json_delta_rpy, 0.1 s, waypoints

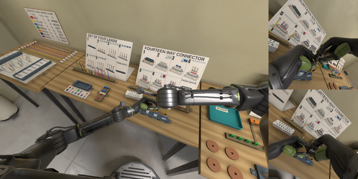R 436 -91 942, 2 1 -100, 97 -26 2, 2, tips 16 38 124, 24 56 125, 6 55 125, -10 43 56, -22 42 51. L 438 -87 910, -17 -98 -5, -98 17 -5, 0, tips 14 -40 124, 24 -52 125, 5 -51 125, -10 -43 56, -22 -42 51. Base. Head 6 49. Camera 101 8 1426, 65 7 -75, 10 -99 0

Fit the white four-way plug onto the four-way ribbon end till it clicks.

{"right": {"position": {"x": -0.4, "y": 0.6, "z": -2.6}, "rotation": {"roll": -0.3, "pitch": 0.3, "yaw": -0.1}, "grip": 0.01, "thumb": {"thumb_x": 1.8, "thumb_y": 20.7, "thumb_z": -8.0}, "index": {"index_x": -2.0, "index_y": -9.0, "index_z": -3.3}, "middle": {"middle_x": -0.5, "middle_y": -9.7, "middle_z": -4.5}, "ring": {"ring_x": -0.1, "ring_y": -0.1, "ring_z": 0.2}, "little": {"little_x": 0.6, "little_y": 0.2, "little_z": 0.6}}, "left": {"position": {"x": -0.3, "y": 0.5, "z": 0.3}, "rotation": {"roll": 0.2, "pitch": 0.6, "yaw": 0.1}, "thumb": {"thumb_x": 4.6, "thumb_y": -18.7, "thumb_z": -7.8}, "index": {"index_x": -1.7, "index_y": 6.7, "index_z": -2.8}, "middle": {"middle_x": 0.3, "middle_y": 10.8, "middle_z": -5.9}, "ring": {"ring_x": -0.1, "ring_y": -0.2, "ring_z": -0.4}, "little": {"little_x": 0.4, "little_y": 0.0, "little_z": 0.1}}}
